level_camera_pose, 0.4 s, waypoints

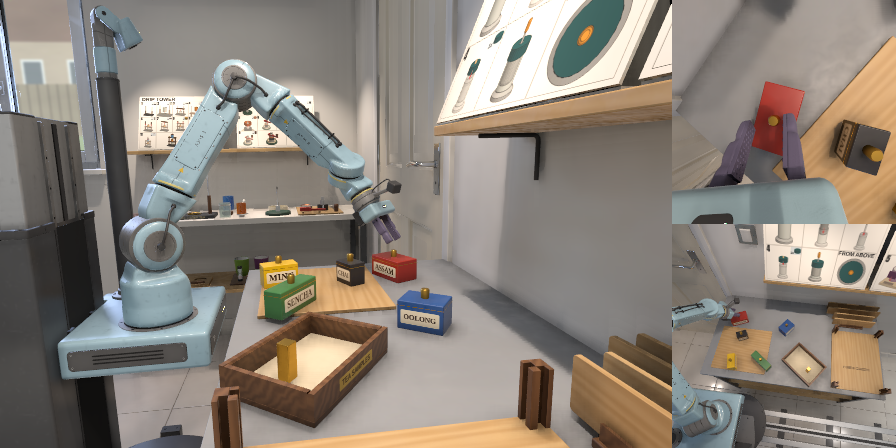R 118 192 958, 49 81 -31, -53 0 -85, 34. Base. Camera 291, 0 16 99, 100 2 0
R530548489549581469447500415034 B500500500

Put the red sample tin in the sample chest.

R530553490
